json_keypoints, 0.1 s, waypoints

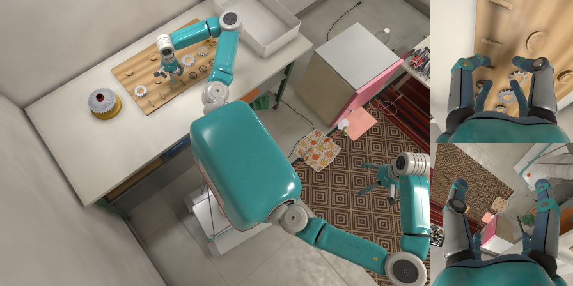R 375 -304 282, 0 0 -100, 0 100 0, 126, tips 0 -73 123, 72 0 123, 0 72 123, -72 0 123. L -12 595 81, 0 0 -100, -94 34 0, 53, tips 0 33 123, 33 0 123, 0 -33 123, -33 0 123. Base. Camera -237 -268 1332, 17 33 -93, 87 -49 -1
{"right": {"points": [375.3, -304.5, 402.2, 375.2, -377.4, 282.2, 375.6, -231.3, 282.3], "thumb": [0.0, -72.6, 123.2], "index": [72.4, 0.0, 123.3], "middle": [0.0, 72.4, 123.3], "ring": [-72.4, 0.0, 123.3]}, "left": {"points": [-11.7, 594.7, 200.7, -46.1, 607.2, 80.8, 22.2, 582.3, 80.7], "thumb": [0.0, 33.0, 122.9], "index": [32.6, 0.0, 122.9], "middle": [0.0, -33.0, 123.0], "ring": [-32.9, 0.0, 123.4]}, "base": [0.0, 0.0, 0.000]}

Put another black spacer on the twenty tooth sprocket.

{"right": {"points": [375.8, -304.9, 402.1, 375.6, -377.9, 282.1, 375.6, -231.8, 282.1], "ring": [-72.3, 0.0, 123.3]}, "left": {"points": [41.8, 587.7, 190.7, 9.4, 604.4, 70.8, 73.5, 571.0, 70.6], "thumb": [0.0, 33.3, 122.9], "index": [33.0, 0.0, 123.0], "middle": [0.0, -32.8, 123.1], "ring": [-32.8, 0.0, 123.0]}, "base": [-0.6, 0.0, 0.001]}
